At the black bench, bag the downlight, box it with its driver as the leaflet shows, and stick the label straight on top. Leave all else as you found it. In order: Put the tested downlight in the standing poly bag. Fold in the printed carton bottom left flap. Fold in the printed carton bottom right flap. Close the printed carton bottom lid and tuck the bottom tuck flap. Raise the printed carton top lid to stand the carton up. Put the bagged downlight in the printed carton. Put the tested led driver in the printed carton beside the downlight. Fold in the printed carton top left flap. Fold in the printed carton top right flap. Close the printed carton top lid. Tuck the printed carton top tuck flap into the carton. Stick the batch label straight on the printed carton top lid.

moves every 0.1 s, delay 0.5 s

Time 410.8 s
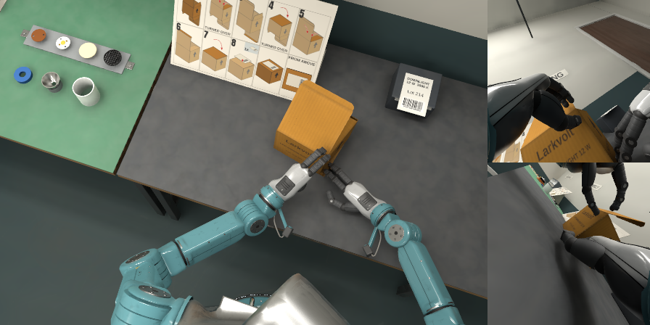C571 R565824339485589542440458568024t558588574i524625614m504630619e605769238 L544786347569538562472593475030t515476624i521431625m504430625e442776278

R501507499i499494504m501499501
R502508499i499494504m502497502
R502508499i499494504m502495503
Ri500494504m503492504
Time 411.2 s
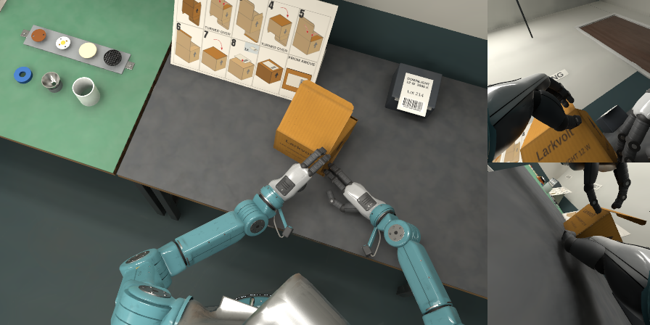C571 R565826339485589543440457568025t556588572i524626613m504631619e604770238 L544786347569538562472593475030t515476624i521431625m504430625e442776278

R501507499i500494504m502490505
Rm502487506
Ri500494504m502486507
Ri501494504m502485507
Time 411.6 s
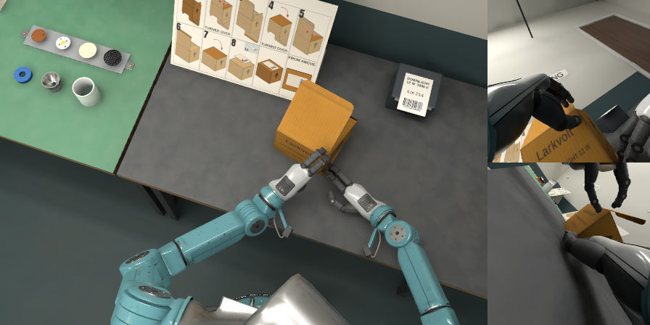C571 R566827339484588544440456567026t554589572i523628612m504633618e603770238 L544786347569538562472593475030t515476624i521431625m504430625e442776278

Ri501494504
Ri500494504m501486506
Ri500494504m501487506
Ri499493504
Ri499493504m500488505
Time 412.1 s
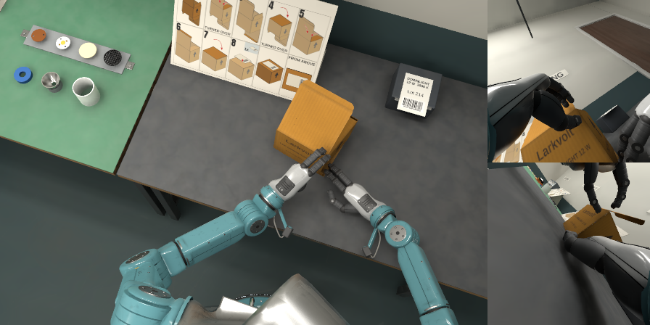C571 R565827339483588544441455567024t554589572i524626613m504630619e603771238 L544786347569538562472593475030t515476624i521431625m504430625e442776278

Ri499494503m500489505
Ri499493504m500490504
Ri499494504m501492504
Ri500494504m502493503
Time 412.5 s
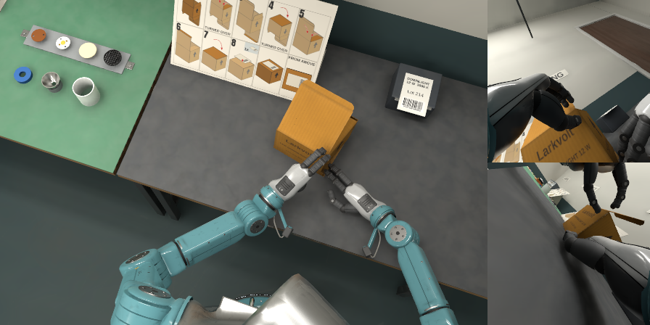C571 R565826339483588545441455567023t554589572i524625614m504629620e603771237 L544786347569538562472593475030t515476624i521431625m504430625e442776278

Rm503493503
Ri501494504m503494503
Ri502499500m503494503
Ri503504497m503495503
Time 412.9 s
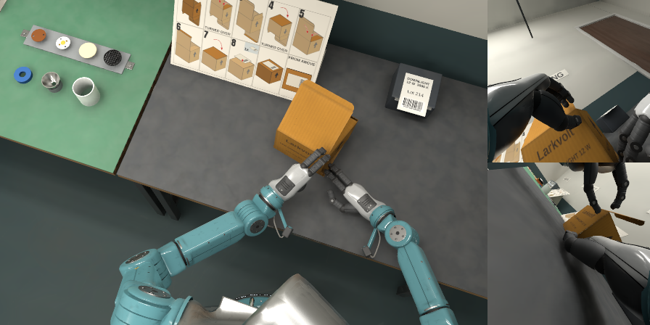C571 R565826339483588545441455567023t554589572i523625614m503629620e602771237 L544786347569538562472593475030t515476624i521431625m504430625e442776278

Ri503506496m502495503
Ri502506496m502495503
Ri501505495m501493504
Ri499499500m500490505
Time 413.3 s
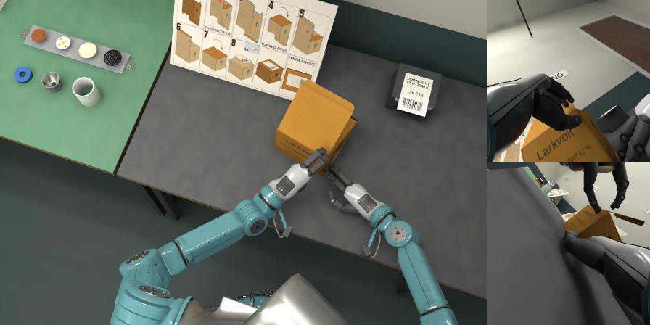C571 R565826339483588545441455567023t554589572i524625614m504630619e603771237 L544786347569538562472593475030t515476624i521431625m504430625e442776278

Ri498497502m499487506
Ri498497502m499485507
Rt500500499i497499500m500485507
Ri498502499m501485507
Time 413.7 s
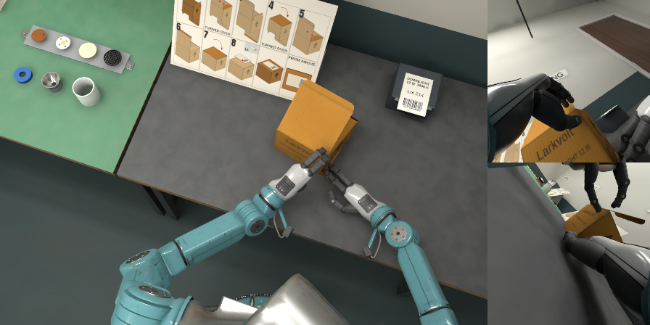C571 R566827339484588544441455567028t554589572i526631610m505633618e603771237 L544786347569538562472593475030t515476624i521431625m504430625e442776278

Ri498505496m502486506
Rm503486506
Ri501505496m504486506
Rt500500501i502499501
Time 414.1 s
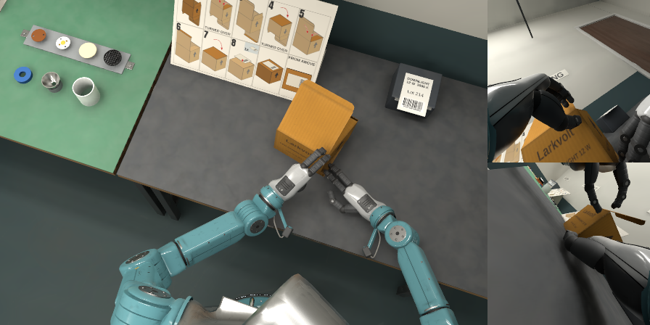C571 R565827339484588544440455567024t554589571i524627613m503630619e603771237 L544786347569537562472593475030t515476624i521431625m504430625e442776278

Ri502496503m504487506
Ri501495504
Rt500500499m503488506
Ri500496502m501488506
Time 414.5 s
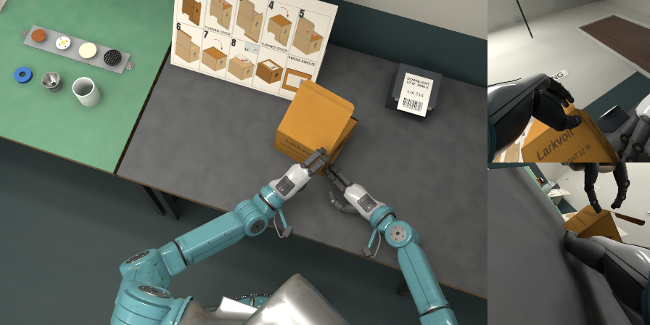C571 R565827339484588545440455567026t554589571i522630610m504630619e603771237 L544786347569538562472593475030t515476624i521431625m504430625e442776278

Rt501500499i500496503m500488506
Rm499488506
Ri499493504m499488506
Rt500500501i499494504m499488506
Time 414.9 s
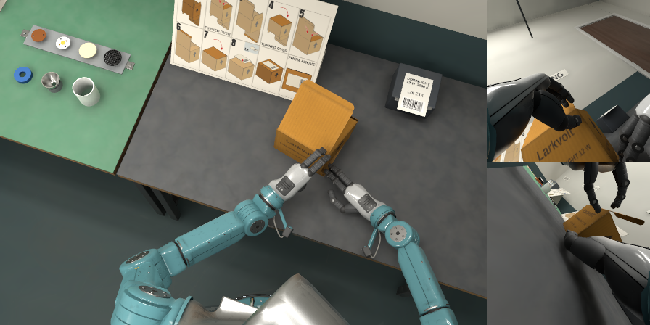C571 R566827339484588545441455567024t554589571i524627613m505630619e603771237 L544786347569538562472593475030t515476624i521431625m504430625e442776278

Ri500496503
Rt499500501i501494504m500489505
Ri502497501m501489504
Ri504501499m502491503
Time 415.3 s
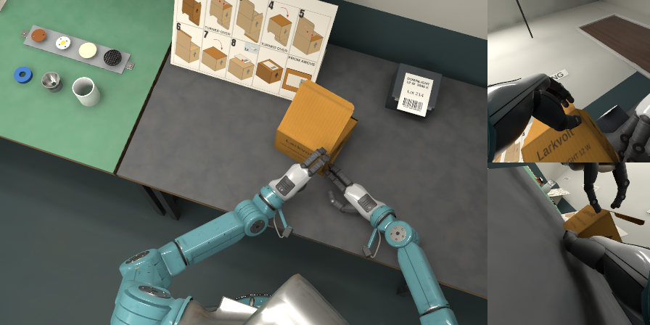C571 R565827339483588545441455567024t555589570i523626613m504630619e603771237 L544786347569538562472593475030t515476624i521431625m504430625e442776278

Ri505505496m503492503
Rm503493503
Ri504505496m502494504
Ri502506496
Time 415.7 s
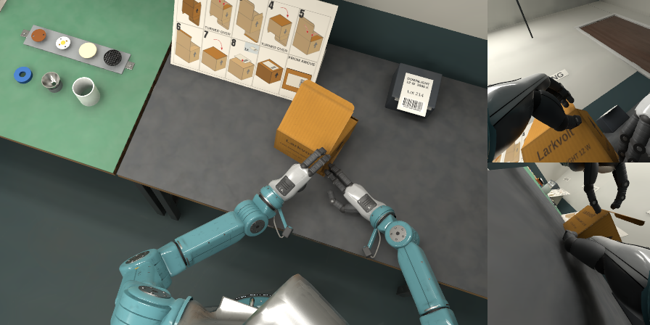C571 R565826339483588545441455567023t554589571i523625614m503629620e603771237 L544786347569537562472593475030t515476624i521431625m504430625e442776278

Ri500506495m500492506
R500502499i497504497m500490506
R499498500i496494504m499488507 L500501501
R499496501i495489508m500487506 L499501502
R499495501i495488508m500490504 L498500502
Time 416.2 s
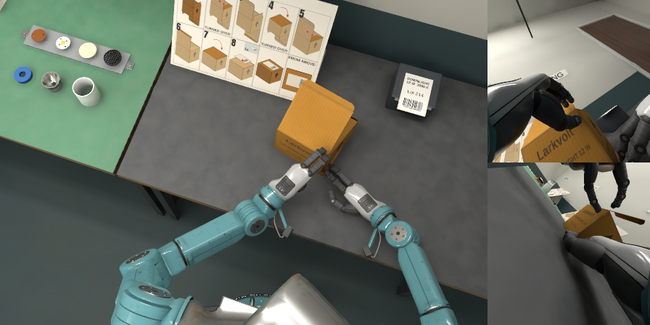C571 R566827339484588544441455567026t554589571i526629612m505632618e603771237 L544786347569538562472593475030t515476624i521431625m504430625e442776278

R499497501t500500499m501496501 L498500501
R498499502m502502497 L498500501
R497501502i500501499m502508494 L498500501
Rm502511493 L498500501
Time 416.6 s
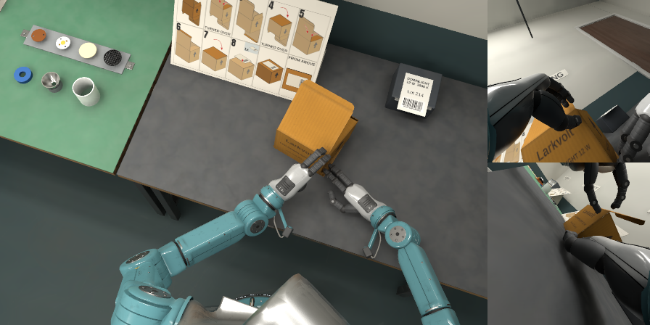C571 R565826339484589544440456567024t554589572i524629612m503629621e604770237 L544786347569538562472593475030t515476624i521431625m504430625e442776278

R499503501t500500501m500507497 L498500501
R500505500m499502501 L499500501
R500507500m498498503 L500500502
R500509500 L502501503
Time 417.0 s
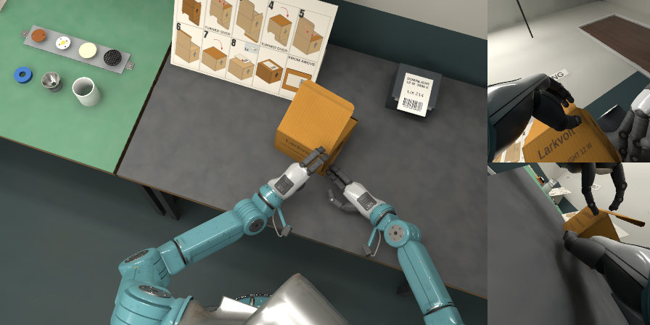C571 R565824339485589543440457568016t554589571i519618619m505624621e605769238 L543786348569538562472593475030t515476624i521431625m504430625e441776279

R500510500m499498501 L502501504
R500511500 L502500504
R500512500 L502500504
R500513500 L502501504
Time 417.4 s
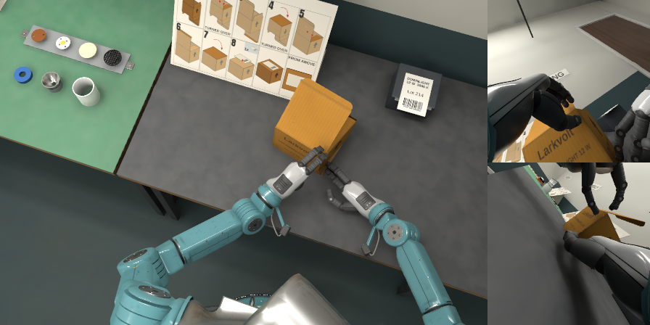C571 R564825339484589543440457567021t554589571i519618618m505632618e604770238 L542786348569538562472593475030t515476624i521431625m504430625e441776279

R500515500m501500499 L502501503
R501516501m502499500 L501501503
Rm502497500
Rm503495502
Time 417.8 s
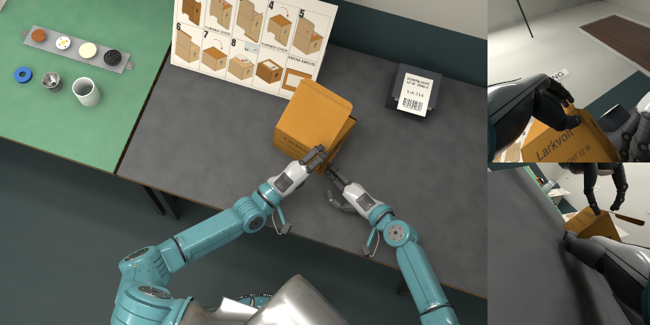C571 R564826339483588544441455567021t554589572i518622616m504630619e602771238 L543786349569537562472593475030t515476624i521431625m504430625e442775280

Rm502494503
Rm502494505
Rm501494505 Lm500501500
Rm500494505
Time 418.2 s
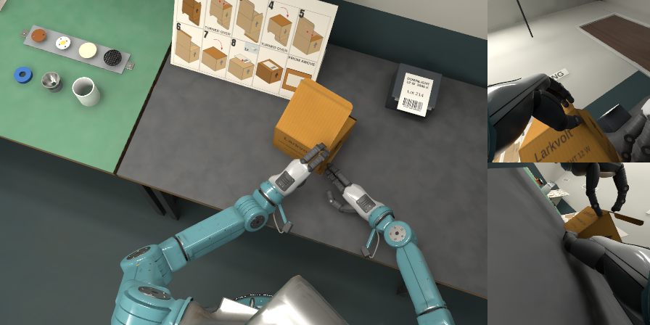C571 R565827339482587546441454566024t554589572i518625614m504632618e600772238 L544786350569537562472593475030t515476624i521431625m504430625e443775281

Rm499494505 L500501502
Rm498493504 L500501503
hold
Rm498496501
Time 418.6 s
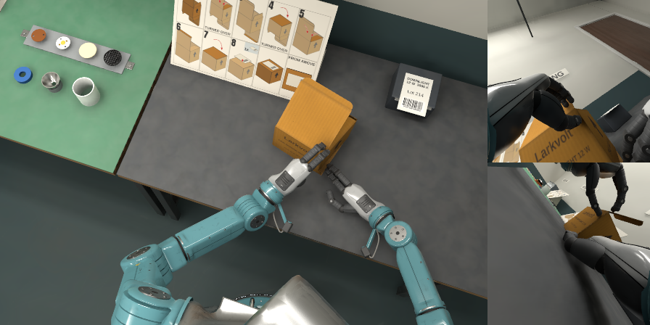C571 R565827339482587546441453566023t554589572i518625614m505631619e600772237 L544786350569537562472593475030t515476624i521431625m504430625e443775281

Rm498498500
Rm499500499
Rm500499499
R500513501m501498499
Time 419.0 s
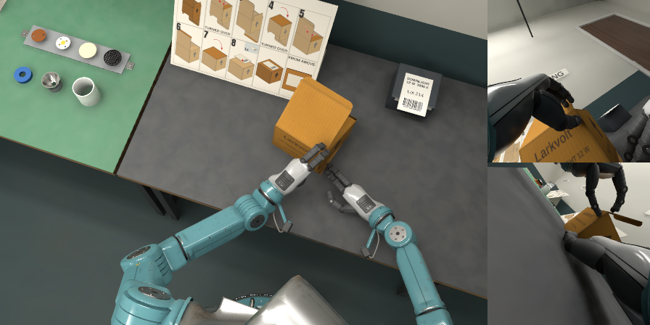C571 R565827339482587546441453566023t554589572i518624614m504631620e600772237 L543786350569537562472593475030t515476624i521431625m504431625e443775281

Rm502496501
Rm502495502
Rm502495505
R500509500m502494505 L500501501
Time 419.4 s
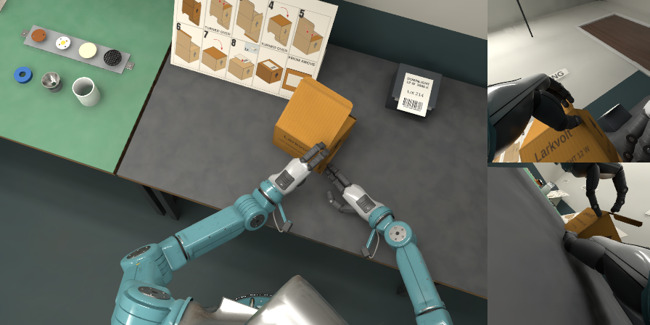C571 R565827339482587546441453566024t554589572i518625614m503632618e600772237 L543786351569537562472593475030t515476624i521431625m504431625e443775281

R500504500m502494505 L499501499
R501500501m502494505 L498501497
R502496500m501495504 L496501495
R505492497m500498501e516491501 L495500493
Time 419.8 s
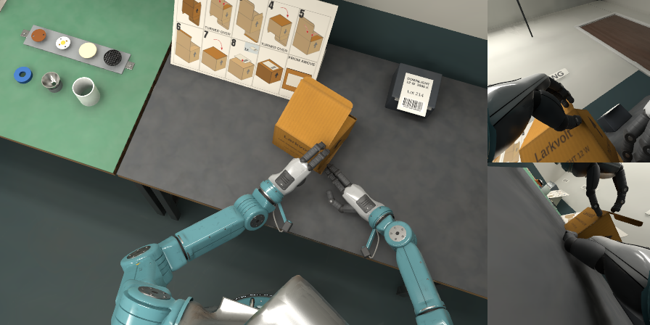C571 R565828339482587546441453566023t554589572i518625614m504631617e600772238 L543786351569537562472593475030t515476624i521431625m504431625e443775281

R509489495m499501498 L495500491
R512485494m498504496 L495500490
R512482493m499504497 L495500491
R512484493 L496500494
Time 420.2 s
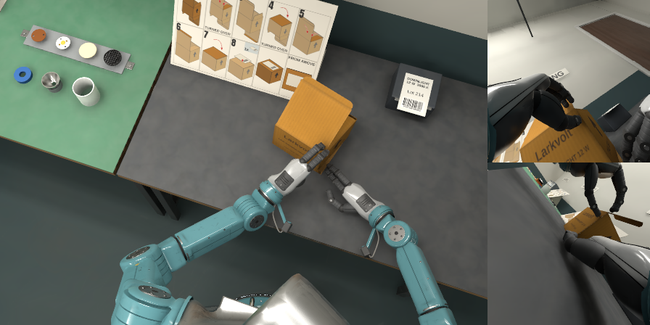C571 R565826339483588544441455567020t554589572i519621616m505628622e603770238 L543786350569538562472593475030t515476624i521431625m504431625e441775280

R511487494 L498501496
R508492496
R503496498
L499500500
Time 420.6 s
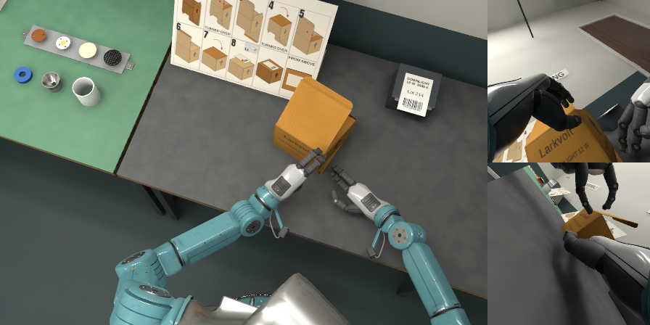C571 R568821337485589543440458568018t554589572i520616619m504628620e611767235 L541786346569538562472593475030t515476624i521431625m504431625e439776276

hold
R500501500 L500500500
hold
hold
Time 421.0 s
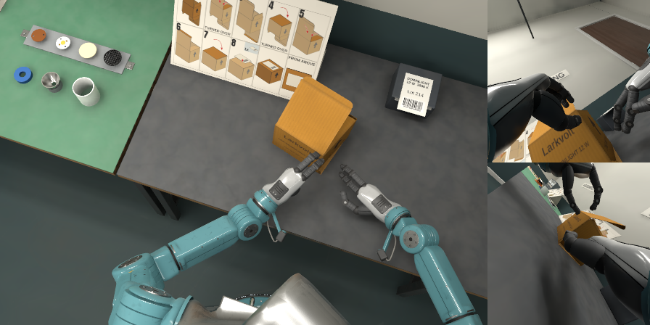C571 R572816335485589542440458568018t554589572i520616619m504630619e614765233 L540786344569538562472593475030t515476624i521431625m504431625e438776276

L501499499
hold
L500500499
hold
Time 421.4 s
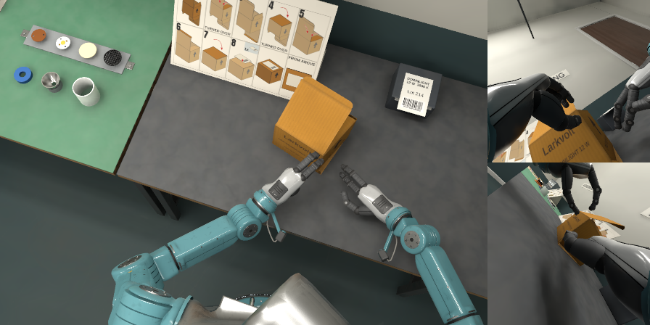C571 R572816335485589542440458568018t554590572i520616619m504630619e614765233 L540786345569538562472593475030t515476624i521431625m504431625e438776276

hold
hold
hold
hold
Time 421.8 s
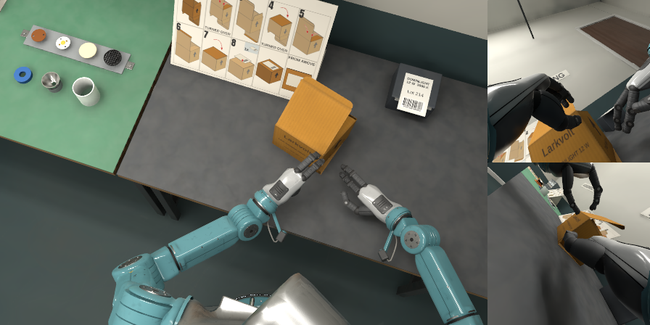C571 R572816335485589542440458568018t554590572i520616619m504630619e614765233 L540786344569538562472593475030t515476624i521431625m504431625e438776275

hold
hold
hold
hold
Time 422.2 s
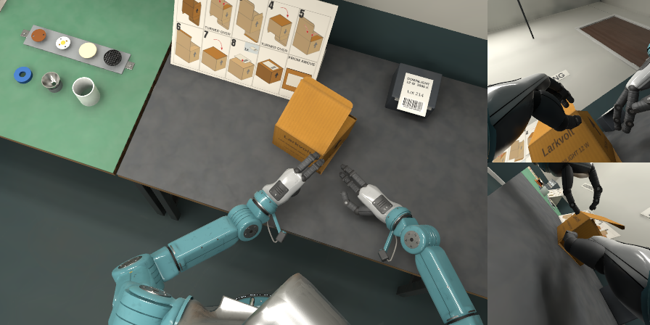C571 R572816335485589542440458568018t554589572i520616619m504630619e614765233 L540786344569538562472593475030t515476624i521431625m504431625e438776275

hold
hold
hold
hold
hold
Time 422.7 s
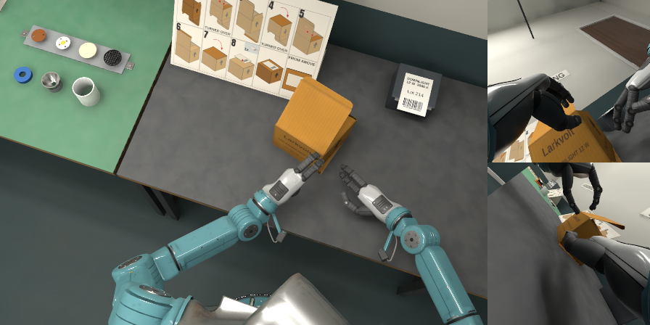C571 R572816335485589542440458568018t554589572i520616619m504630619e614765233 L540786344569538562472593475030t515476624i521431625m504431625e438776275

hold
hold
hold
hold
hold
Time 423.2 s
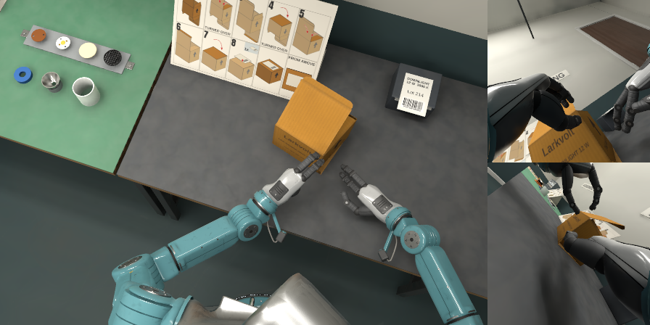C571 R572816335485589542440458568018t554589572i520616619m504630619e614765233 L540786344569538562472593475030t515476624i521431625m504431625e438776275

hold
hold
hold
hold
hold
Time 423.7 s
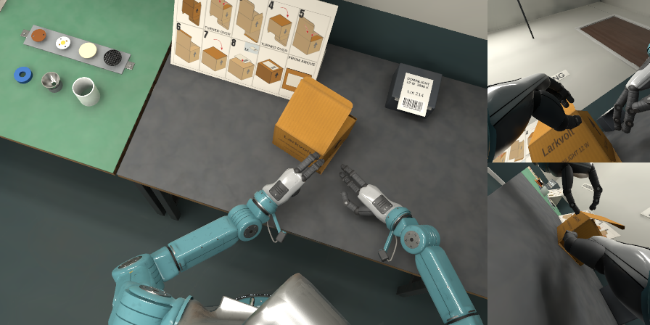C571 R572816335485589542440458568019t554589572i520616619m504630619e614765233 L540786344569538562472593475030t515476624i521431625m504431625e438776275

hold
hold
hold
hold
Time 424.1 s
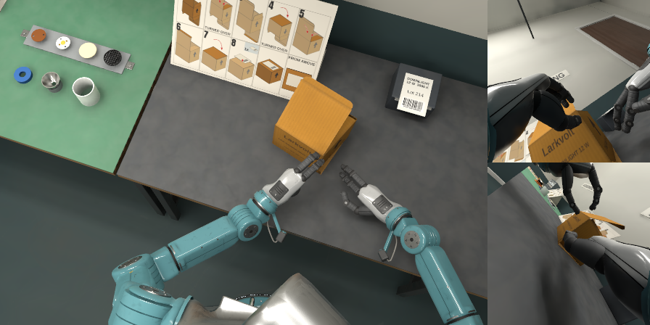C571 R572816335485589542440458568019t554589572i520617619m504630619e614765233 L540786344569538562472593475030t515476624i521431625m504431625e438776275

hold
hold
hold
hold
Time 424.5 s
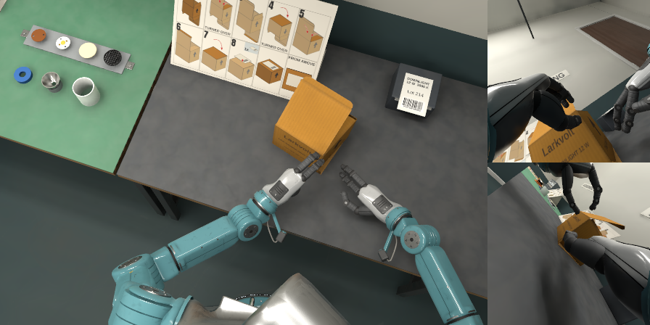C571 R572816335485589542440458568019t554589572i520617619m504630619e614765233 L540786344569538562472593475030t515476624i521431625m504431625e438776275

hold
hold
hold
hold
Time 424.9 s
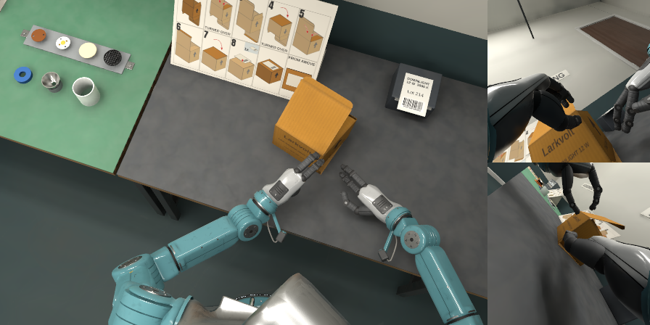C571 R572816335485589542440458568019t554589572i520617619m504630619e614765233 L540786344569538562472593475030t515476624i521431625m504431625e438776275

hold
hold
hold
hold
hold
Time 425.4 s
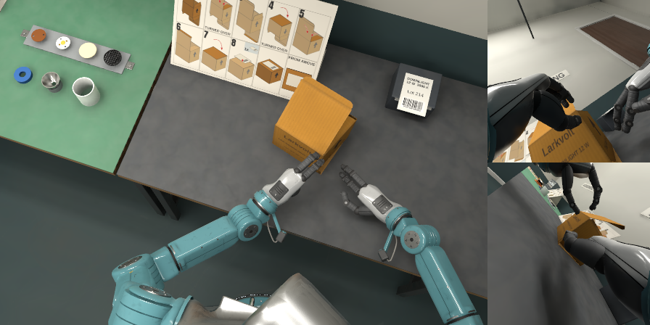C571 R572816335485589542440458568019t554589572i520617619m504630619e614765233 L540786344569538562472593475030t515476624i521431625m504431625e438776275

hold
hold
hold
hold
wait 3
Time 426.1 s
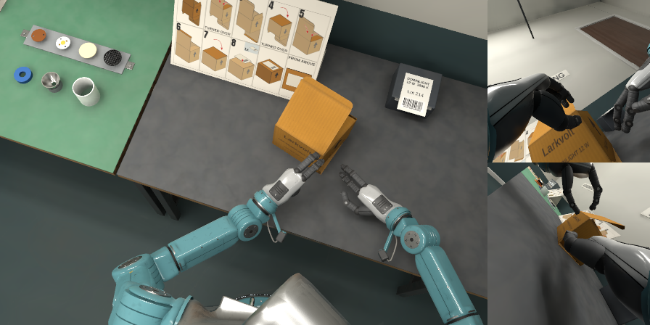C571 R572816335485589542440458568019t554589572i520617619m504630619e614765233 L540786344569538562472593475030t515476624i521431625m504431625e438776275

hold
hold
hold
hold
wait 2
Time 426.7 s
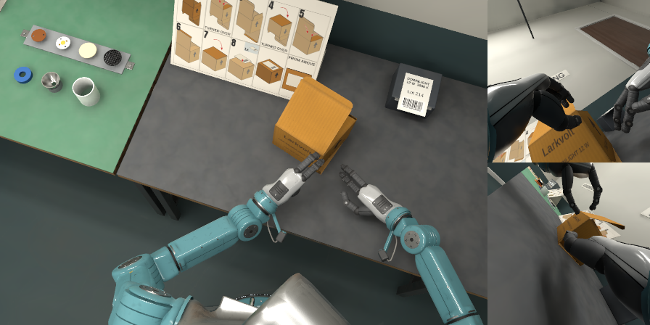C571 R572816335485589542440458568019t554589572i520617619m504630619e614765233 L540786344569538562472593475030t515476624i521431625m504431625e438776275

hold
hold
hold
hold
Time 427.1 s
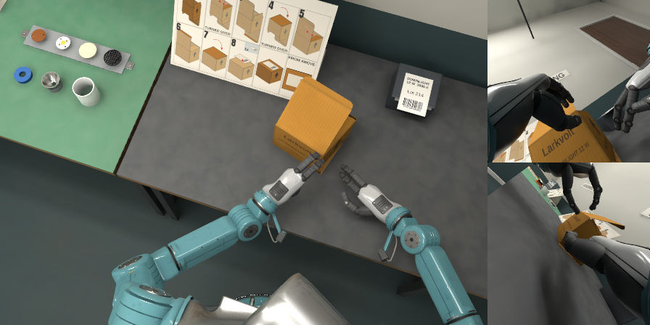C571 R572816335485589542440458568019t554589572i520617619m504630619e614765233 L540786344569538562472593475030t515476624i521431625m504431625e438776275

hold
hold
hold
hold
hold
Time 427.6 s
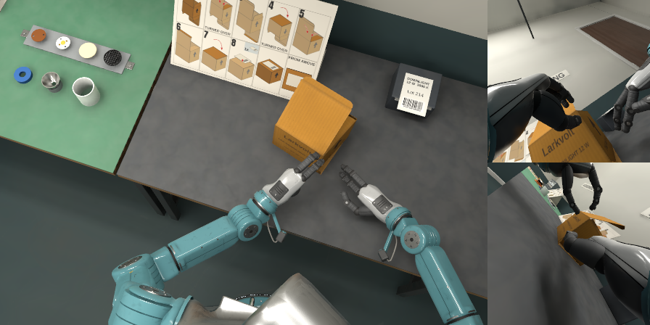C571 R572816335485589542440458568019t554590572i520618619m504630619e614765233 L540786344569538562472593475030t515476624i521431625m504431625e438776275

hold
hold
hold
hold
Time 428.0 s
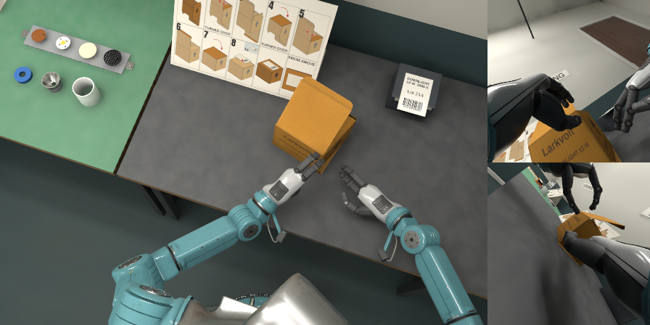C571 R572816335485589542440458568019t554589572i520618619m504630619e614765233 L540786344569538562472593475030t515476624i521431625m504431625e438776275

L499499506498498502500
L498498513496496504500
L498498516495495505500
L498499514496495505500e514506488
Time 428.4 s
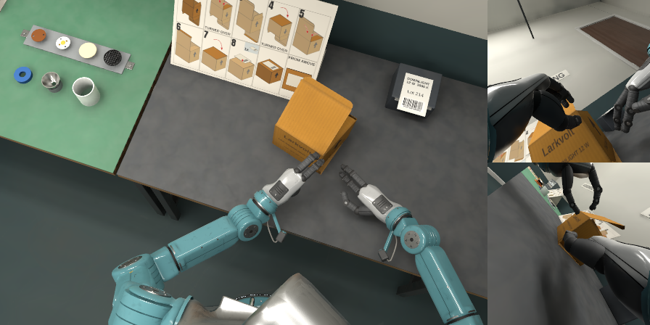C571 R572816335485589542440458568019t554589572i520618619m504630619e614765233 L540786344569538562472593475030t515476624i521431625m504431625e438776275

L500502510497497503500
L502504507
hold
hold
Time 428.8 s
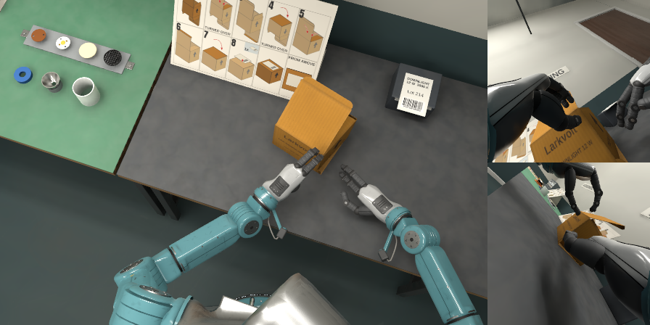C571 R572816335485589542440458568019t554589572i520618618m504630619e614765233 L539786349564544563469590469030t515476624i521431625m504431625e441778272

Lm500499500
hold
hold
hold
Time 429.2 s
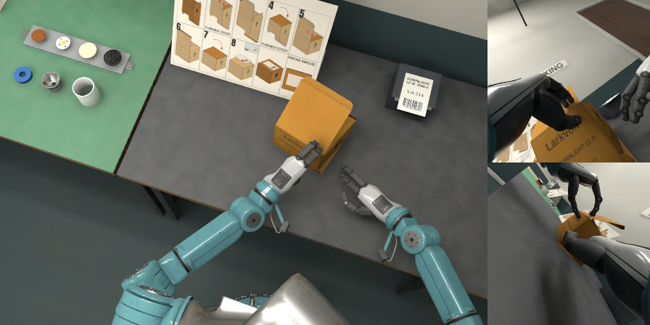C571 R572816335485589542440458568019t554589572i520618618m504630619e614765233 L539787352562547563468588466030t515476624i521431625m504431625e444778272

hold
hold
hold
hold
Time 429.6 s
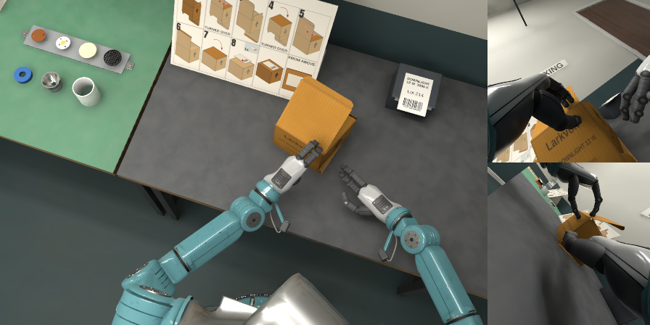C571 R572816335485589542440458568019t554589572i520618618m504630619e614765233 L539787352561547563468588466030t515476624i521431625m504430625e444778272

hold
L500502500
L500505500
L500506500m500501500
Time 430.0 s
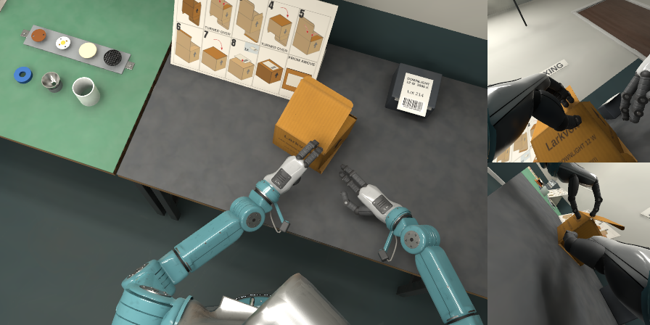C571 R572816335485589542440458568019t554589572i520618618m504630619e614765233 L539787352561547563468588466030t515476624i521431625m504430625e444778272

L500506500
L500505500
L500506500m500504499
L500507500m500505499
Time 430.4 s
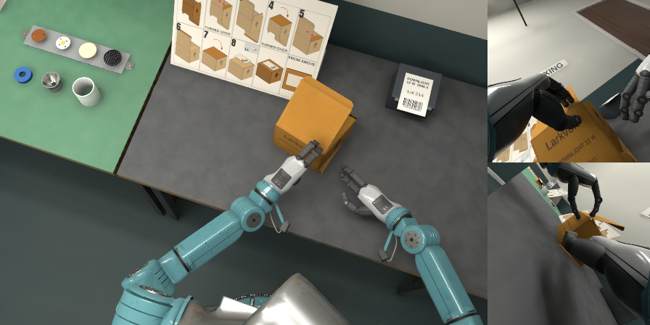C571 R572816334485589542440458568019t554589572i520618618m504630619e614765233 L539788352561547564468588466031t515476624i521431625m504429625e443778272

L500507500m500506499
L500508500i500502500
L501509500i500503500m500508498
L501510501i500504500
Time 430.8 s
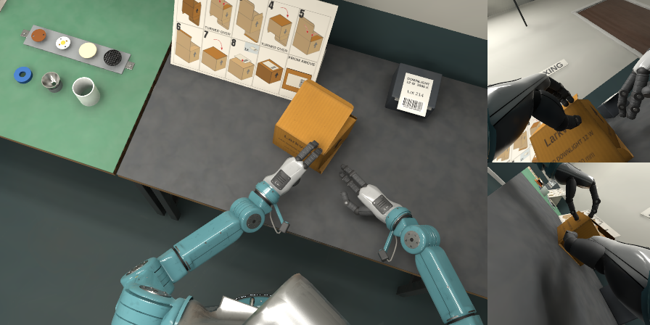C571 R572816334485589542440458568019t554589572i520618618m504630619e614765233 L539789352562546564468589467032t515476624i521430625m504427626e443778273

L500511501i500505500m500509498
L500512501i500506500m501510497
L501511501498500502500i500507500m501512497
Li500509499
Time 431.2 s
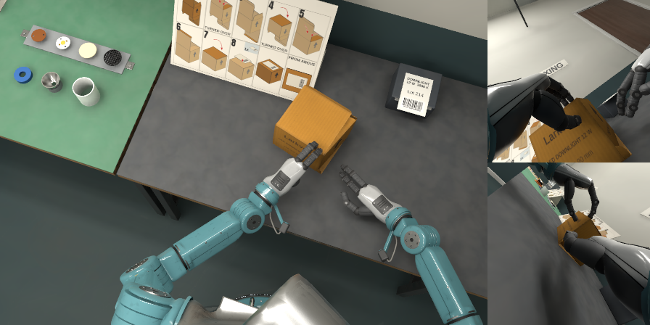C571 R572816334485589542440458568019t554589572i520618618m504630619e614765233 L539790352562545564469589467034t515476624i521427626m504427626e443777274

Lm500514496
Li500510498m500514496
Li500511498m500515495
Lm500515495
